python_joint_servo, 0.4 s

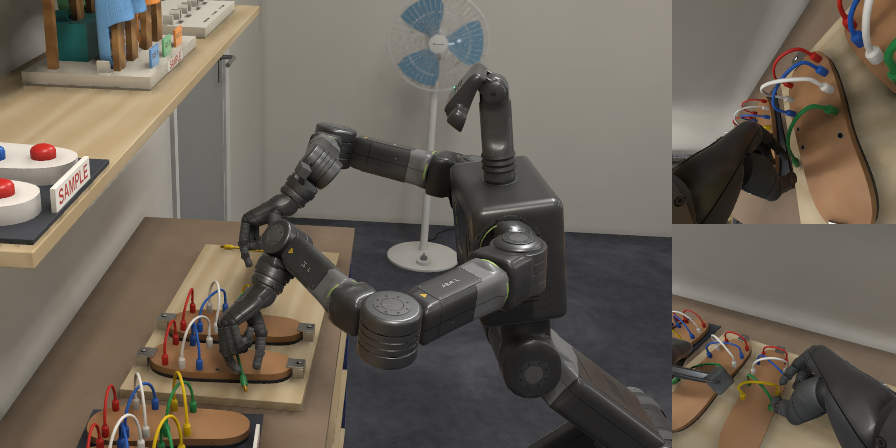R joints 105 27 -82 112 60 -77 105, 514 28 152, 7 46 -88, 99 -15 0, 9, tips 15 30 124, 15 64 126, 6 43 74, -10 40 66, -21 39 60. L joints 95 45 -81 107 49 -108 61, 528 274 63, -18 39 -90, -96 -28 7, 10, tips 15 -30 124, 15 -65 125, 6 -43 74, -10 -41 66, -21 -39 59. Torso joints 192. Base. Camera 469 1746 911, -6 -93 -37, -100 5 3
right.servo_j([1.836, 0.479, -1.425, 1.952, 1.044, -1.343, 1.841])
right.gripper.move(0.009)
right.move_thumb(0.015, 0.030, 0.124)
right.move_index(0.015, 0.064, 0.126)
right.move_middle(0.006, 0.043, 0.074)
right.move_ring(-0.010, 0.040, 0.066)
right.move_little(-0.021, 0.039, 0.060)
left.servo_j([1.655, 0.778, -1.422, 1.873, 0.861, -1.883, 1.060])
left.gripper.move(0.010)
left.move_thumb(0.015, -0.030, 0.124)
left.move_index(0.015, -0.065, 0.125)
left.move_middle(0.006, -0.043, 0.074)
left.move_ring(-0.010, -0.041, 0.066)
left.move_little(-0.021, -0.039, 0.059)
torso.move(0.192)
base.move(0.000, 0.000, 0.000)

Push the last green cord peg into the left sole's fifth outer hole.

left.servo_j([1.636, 0.779, -1.430, 1.862, 0.844, -1.860, 1.059])
left.gripper.move(0.009)
left.move_thumb(0.015, -0.029, 0.124)
